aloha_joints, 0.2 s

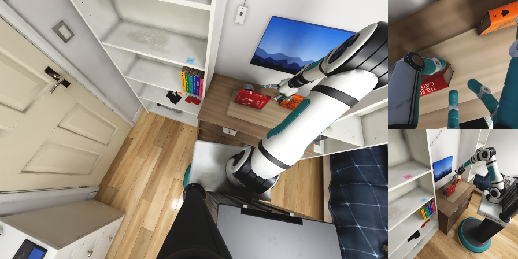R joints 28 36 103 11 23 139, 608 -274 198, 31 -9 -95, -95 -7 -30, 50, tips 0 -32 146, 113 -37 129, 19 27 147, -19 27 146, -113 -36 129. Torso joints 745. Base. Camera -2 194 905, 36 6 -93, 16 -99 0
[0.495, 0.621, 1.802, 0.186, 0.404, 2.430, 0.31, 0.000, -0.032, 0.146, 0.113, -0.037, 0.129, 0.019, 0.027, 0.147, -0.019, 0.027, 0.146, -0.113, -0.036, 0.129, 0.745, 0.000, 0.000, 0.000]

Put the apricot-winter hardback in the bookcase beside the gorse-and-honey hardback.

[0.555, 0.730, 1.594, 0.122, 0.580, 2.525, 0.32, 0.000, -0.032, 0.147, 0.113, -0.037, 0.129, 0.019, 0.027, 0.147, -0.019, 0.027, 0.147, -0.112, -0.036, 0.129, 0.745, 0.000, 0.000, 0.000]
